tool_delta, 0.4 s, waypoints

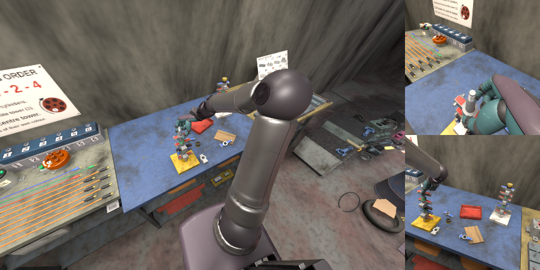R -109 541 481, -30 87 -40, -79 0 61, 12, tips 15 28 124, 15 65 125, 7 44 69, -10 40 61, -21 39 55. Base. Head -19 48. Camera 1638, 0 75 66, 100 0 0

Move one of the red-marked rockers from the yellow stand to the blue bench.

R543499422499500501488t502523493i504477492m500500496r500501496l500500497 B500500500 E500500
